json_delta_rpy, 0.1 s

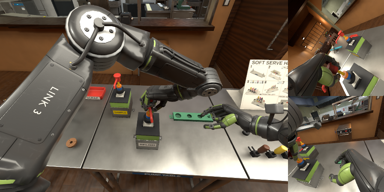R 422 -170 1050, -4 77 -64, 100 4 -1, 24, tips 16 20 125, 15 74 125, 6 43 74, -10 40 66, -21 39 59. L 416 50 1078, -16 34 -93, -26 -92 -29, 8, tips 14 -35 123, 26 -59 125, 6 -57 122, -10 -43 56, -22 -42 51. Base. Head 11 43. Camera 103 12 1436, 72 14 -68, 18 -98 0

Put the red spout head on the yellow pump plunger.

{"left": {"position": {"x": -0.2, "y": 0.6, "z": 1.1}, "grip": 0.13}}
